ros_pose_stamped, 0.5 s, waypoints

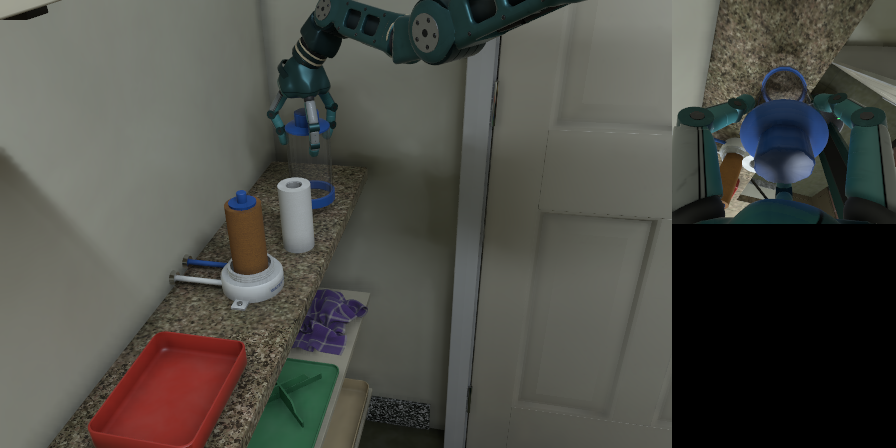R 653 -228 155, 0 0 -100, -98 -22 0, 79, tips 0 -47 152, 41 24 152, -42 24 153. Base. Camera 60 717 608, 43 -75 -50, -88 -47 -5
pose: {position: {x: 0.6533, y: -0.2284, z: 0.1545}, orientation: {x: -0.780, y: 0.626, z: 0.003, w: 0.000}}
gripper: {position: 0.0792}
thumb: {thumb_x: 0.0000, thumb_y: -0.0471, thumb_z: 0.1523}
index: {index_x: 0.0413, index_y: 0.0238, index_z: 0.1525}
middle: {middle_x: -0.0423, middle_y: 0.0244, middle_z: 0.1526}
base: {forward: 0.0000, left: 0.0000, turn_left: 0.000}

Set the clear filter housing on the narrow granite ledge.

pose: {position: {x: 0.6546, y: -0.2299, z: 0.1275}, orientation: {x: -0.768, y: 0.640, z: 0.000, w: -0.002}}
gripper: {position: 0.0637}
thumb: {thumb_x: 0.0000, thumb_y: -0.0349, thumb_z: 0.1503}
index: {index_x: 0.0263, index_y: 0.0169, index_z: 0.1495}
middle: {middle_x: -0.0273, middle_y: 0.0144, middle_z: 0.1496}
base: {forward: 0.0002, left: 0.0000, turn_left: 0.000}
